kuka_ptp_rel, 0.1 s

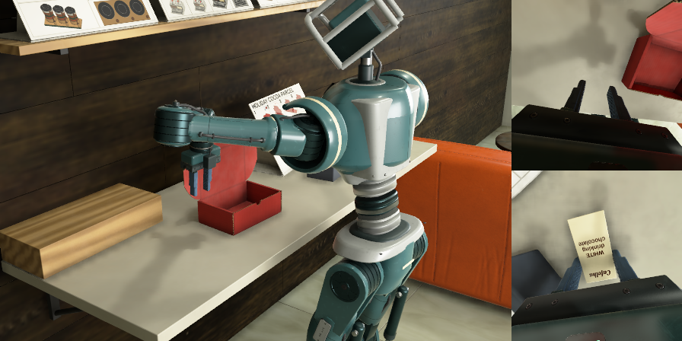R joints 71 65 -103 45 110 -52 -16, 474 -627 16, 20 -2 -98, -15 -99 -1, 55. L joints 110 57 -116 120 90 -74 61, 407 236 182, 9 0 -100, 0 -100 0, 40. Torso joints 476. Base. Camera -780 1362 830, 62 -71 -34, -76 -65 -1

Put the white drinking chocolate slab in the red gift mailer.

R: PTP_REL {A1 -0.04, A2 -0.03, A3 0.02, A4 -0.05, A5 0.03, A6 -0.01, A7 -0.02}
R: GRIP(47.0)
